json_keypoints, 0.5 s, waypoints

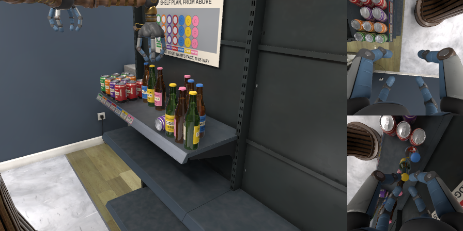R 754 131 267, 0 0 -100, 91 -42 0, 36, tips 0 -28 179, 28 0 179, 0 28 178, -28 0 179. L 439 521 403, 0 0 -100, -63 -78 0, 100, tips 0 60 179, 59 0 179, 0 -60 179, -59 0 179. Base. Camera 55 -1051 502, 54 75 -38, 82 -58 1
{"right": {"points": [753.6, 131.1, 386.7, 728.6, 142.8, 266.6, 779.3, 119.6, 266.7], "thumb": [0.0, -27.6, 178.8], "index": [27.7, 0.3, 178.8], "middle": [-0.3, 27.8, 178.4], "ring": [-28.1, 0.3, 178.8]}, "left": {"points": [438.9, 521.6, 523.5, 401.5, 474.7, 403.6, 476.5, 567.7, 403.3], "thumb": [0.0, 59.6, 178.9], "index": [59.5, -0.1, 179.1], "middle": [0.0, -59.6, 178.9], "ring": [-59.4, -0.1, 178.8]}, "base": [0.0, 0.0, 0.000]}

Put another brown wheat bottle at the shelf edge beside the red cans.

{"right": {"points": [753.9, 129.2, 386.6, 728.6, 141.1, 266.6, 779.7, 117.6, 266.7], "thumb": [0.0, -28.0, 178.0], "index": [27.6, 0.4, 178.7], "middle": [-0.3, 28.0, 178.8], "ring": [-28.6, 0.3, 178.8]}, "left": {"points": [439.2, 519.5, 524.2, 401.7, 472.5, 404.4, 476.8, 565.7, 404.0], "thumb": [0.0, 59.0, 178.8], "index": [59.1, -0.1, 179.0], "middle": [0.0, -59.2, 178.8], "ring": [-59.5, -0.1, 178.8]}, "base": [1.1, 19.7, -0.004]}
